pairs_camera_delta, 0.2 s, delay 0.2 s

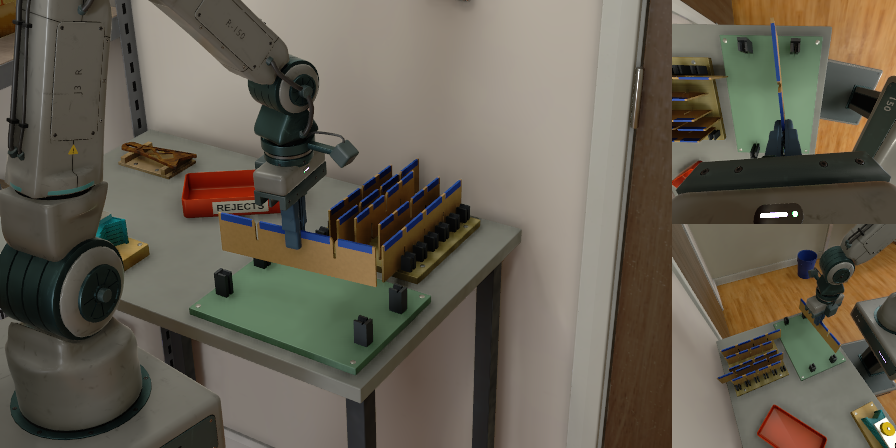R -54 18 1503, 5 87 49, -46 45 -76, 2. Base. Camera 869, -4 -87 -49

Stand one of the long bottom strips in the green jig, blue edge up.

position x=-7 y=+26 z=-1 rotation rx=+0.2 ry=+4.8 rz=+2.7 grip=-2 | base forward=+0 left=+0 turn_left=+0.0
